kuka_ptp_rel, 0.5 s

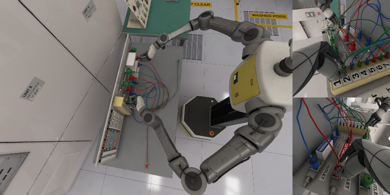R joints 39 57 -54 79 -51 16 44, 761 -259 936, 86 1 -50, -1 100 0, 12, tips 15 31 134, 16 70 135, 7 47 77, -11 44 70. L joints 62 62 -79 103 8 -15 4, 758 163 1037, 87 1 -50, -1 100 1, 10, tips 16 -32 134, 16 -69 136, 7 -47 75, -11 -44 69. Torso joints 767. Base. Camera 546 369 1877, 12 -29 -95, -98 -16 -7

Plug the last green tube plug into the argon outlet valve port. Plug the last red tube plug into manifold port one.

R: PTP_REL {A1 17.53, A2 15.76, A3 -34.12, A4 20.83, A5 2.45, A6 -30.78, A7 20.64}
R: SET_middle({middle_x 0.5, middle_y -0.4, middle_z 2.3})
R: SET_ring({ring_x -0.6, ring_y -0.5, ring_z 1.1})
L: PTP_REL {A1 -6.85, A2 8.59, A3 6.51, A4 11.93, A5 -2.68, A6 -13.99, A7 8.41}
L: GRIP(9.7)
L: SET_middle({middle_x 0.0, middle_y 0.3, middle_z 2.2})
